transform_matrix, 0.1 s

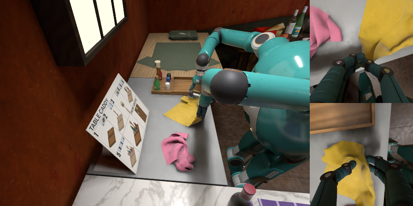R 345 -219 51, 1 9 -100, -100 8 0, 22, tips 0 -20 146, 12 19 147, -12 19 147. L 353 24 105, 7 -7 -100, -36 -93 4, 0, tips 0 5 145, 12 -1 147, -12 -4 148. Base. Camera 484 718 711, 11 -78 -61, -99 -11 -4
right matrix: -0.079 -0.997 0.010 0.345 -0.992 0.080 0.095 -0.219 -0.095 -0.003 -0.995 0.051; gripper: 0.022; thumb: 0.000 -0.020 0.146; index: 0.012 0.019 0.147; middle: -0.012 0.019 0.147
left matrix: 0.929 -0.362 0.070 0.353 -0.358 -0.931 -0.070 0.024 0.091 0.040 -0.995 0.105; gripper: 0.000; thumb: 0.000 0.005 0.145; index: 0.012 -0.001 0.147; middle: -0.012 -0.004 0.148
base: 0.000 0.000 0.000

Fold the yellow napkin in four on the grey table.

right matrix: -0.079 -0.997 0.010 0.346 -0.992 0.080 0.095 -0.219 -0.095 -0.003 -0.995 0.051; gripper: 0.027; thumb: 0.000 -0.023 0.146; index: 0.012 0.022 0.147; middle: -0.012 0.022 0.147
left matrix: 0.929 -0.363 0.070 0.353 -0.358 -0.931 -0.070 0.024 0.091 0.040 -0.995 0.105; thumb: 0.000 -0.010 0.138; index: 0.012 0.011 0.141; middle: -0.012 0.011 0.141
